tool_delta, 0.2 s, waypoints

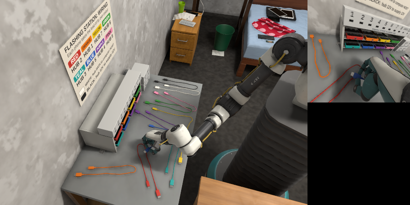R -24 944 514, -26 94 -21, -63 0 77, 4, tips 17 33 106, 18 60 108, 7 45 62, -10 43 55, -22 42 51. Base. Camera 1768, 0 76 65, 100 0 0

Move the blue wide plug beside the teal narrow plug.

R500474501506501485496t500508496i502491496m500500501r500500500l501499500 B500500500
